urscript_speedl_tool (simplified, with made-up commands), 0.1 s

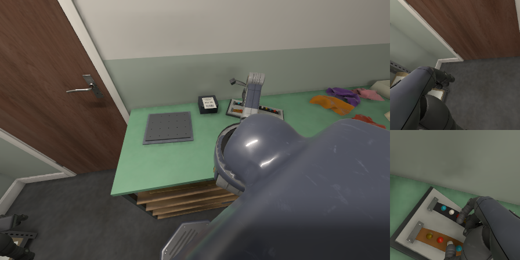R 304 501 679, 0 100 0, 37 0 93, 24, tips 17 19 108, 17 74 108, 7 43 69, -10 40 60, -21 40 55. L -454 447 18, 0 100 0, 76 0 -65, 96, tips 15 12 123, 21 -106 124, 4 -106 125, -13 -107 122, -28 -104 102. Base. Head -50 48. Camera 597, 0 75 67, 100 0 0

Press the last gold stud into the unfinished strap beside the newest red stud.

right: speedl(in_tool([-0.191, -0.025, -0.125, 0.00, 0.00, 0.00]), a=5)
right: rq_move(177)
right: set_thumb([-0.003, -0.003, -0.009])
right: set_index([0.000, 0.000, 0.000])
right: set_middle([0.000, 0.001, 0.013])
right: set_ring([0.000, 0.000, 0.000])
right: set_little([-0.006, -0.001, 0.014])
left: speedl(in_tool([0.000, 0.000, 0.000, 0.00, 0.00, 0.00]), a=5)
left: rq_move(0)
left: set_thumb([0.000, 0.000, 0.000])
left: set_index([0.000, 0.000, 0.000])
left: set_middle([0.000, 0.000, 0.000])
left: set_ring([0.000, 0.000, 0.000])
left: set_little([0.000, 0.000, 0.000])
set_base([0.000, 0.000, 0.00])
set_head([0.00, 0.00])
